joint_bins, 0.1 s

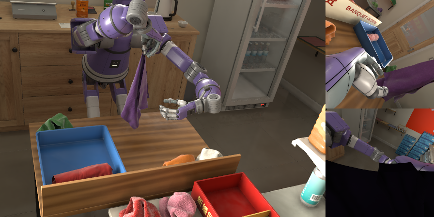R joints 144 9 -66 39 127 -115 -42, 501 -24 402, -25 -5 -97, -21 98 0, 0, tips 11 43 124, 20 49 125, 4 52 126, -12 47 122. L joints 100 32 -61 53 142 -85 13, 560 74 174, -73 -68 -8, -68 69 27, 30, tips 15 -25 124, 21 -69 125, 4 -69 125, -12 -70 122. Torso joints 338. Base. Camera 1686 -533 927, -75 40 -52, 38 91 16

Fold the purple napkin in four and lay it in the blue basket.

128 128 128 127 128 128 127 0 128 128 128 128 128 128 128 128 128 128 128 128 119 142 131 155 127 150 136 79 128 128 128 128 128 128 128 128 128 128 128 128 128 128 128 128
